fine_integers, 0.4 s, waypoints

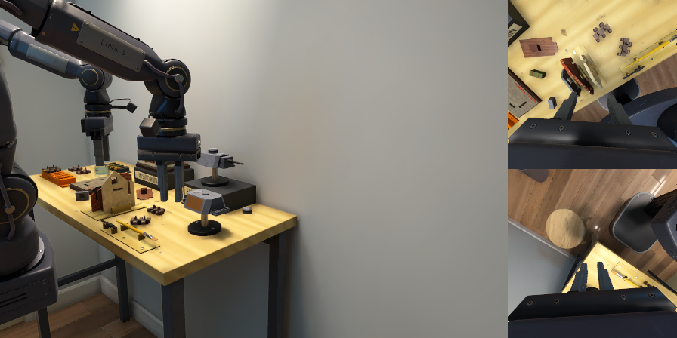R 318 -363 163, -1 0 -100, -63 77 0, 18. L 376 47 163, 0 0 -100, -62 -78 0, 56. Base. Camera -90 -959 389, 71 66 -24, 68 -73 1
31755,-36283,16268,10522,-29541,-47,1760,37586,4737,16301,-29643,10399,48,5596,0,0,0

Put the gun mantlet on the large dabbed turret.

30524,-33888,14245,16848,-26410,-51,1760,37827,11264,15096,-26665,16652,76,5596,1,-3,-2
